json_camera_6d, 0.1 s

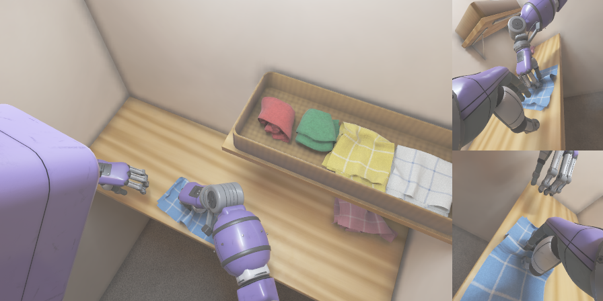R -89 170 983, 5 48 87, -85 -44 29, 6, tips 17 41 120, 21 60 124, 4 64 124, -13 64 122. L -260 112 940, 32 46 82, -95 16 28, 46, tips 15 -16 124, 21 -77 125, 4 -78 125, -13 -78 122. Base. Camera 1748, -5 -49 -87
{"right": {"position": [-0.089, 0.170, 0.983], "rotation": [-0.523, 0.758, -0.390, -0.851, -0.438, 0.290], "gripper": 0.006, "thumb": [0.017, 0.041, 0.120], "index": [0.021, 0.060, 0.124], "middle": [0.004, 0.064, 0.124], "ring": [-0.013, 0.064, 0.122]}, "left": {"position": [-0.260, 0.112, 0.940], "rotation": [0.004, 0.871, -0.491, -0.946, 0.162, 0.280], "gripper": 0.046, "thumb": [0.015, -0.016, 0.124], "index": [0.021, -0.077, 0.125], "middle": [0.004, -0.078, 0.125], "ring": [-0.013, -0.078, 0.122]}, "base": [0.000, 0.000, 0.000]}

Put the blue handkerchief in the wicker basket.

{"right": {"position": [-0.086, 0.172, 0.982], "rotation": [-0.523, 0.757, -0.391, -0.851, -0.437, 0.293], "gripper": 0.005, "thumb": [0.016, 0.040, 0.121], "index": [0.021, 0.059, 0.123], "middle": [0.004, 0.063, 0.124], "ring": [-0.013, 0.060, 0.122]}, "left": {"position": [-0.260, 0.112, 0.940], "rotation": [0.004, 0.871, -0.491, -0.946, 0.162, 0.280], "gripper": 0.047, "thumb": [0.015, -0.016, 0.124], "index": [0.021, -0.077, 0.125], "middle": [0.004, -0.078, 0.125], "ring": [-0.013, -0.078, 0.122]}, "base": [0.000, 0.000, 0.000]}
